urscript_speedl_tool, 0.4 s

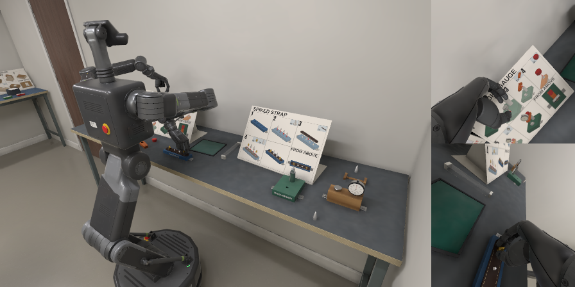R -224 658 1215, 1 100 0, 74 0 -67, 7, tips 15 36 125, 24 57 125, 6 58 126, -10 40 61, -21 39 56. L -364 397 1544, 0 100 0, -78 0 -62, 25, tips 15 -27 124, 24 -67 126, 6 -66 125, -10 -40 66, -21 -39 60. Base. Camera 699, -3 45 89, 100 7 0

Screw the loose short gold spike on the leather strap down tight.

speedl(in_tool([-0.002, 0.002, 0.002, 0.00, -0.02, 1.63]), a=5) # right
rq_move(255) # right
set_thumb([0.000, 0.000, 0.000]) # right
set_index([0.000, 0.000, 0.000]) # right
set_middle([0.000, 0.000, 0.000]) # right
set_ring([0.000, 0.001, -0.006]) # right
set_little([-0.001, 0.001, -0.005]) # right
speedl(in_tool([0.000, 0.000, 0.000, 0.00, 0.00, 0.00]), a=5) # left
rq_move(191) # left
set_thumb([0.000, 0.000, 0.000]) # left
set_index([0.000, 0.000, 0.000]) # left
set_middle([0.000, 0.000, 0.000]) # left
set_ring([0.000, 0.000, 0.000]) # left
set_little([0.000, 0.000, 0.000]) # left
set_base([0.000, 0.000, 0.000])
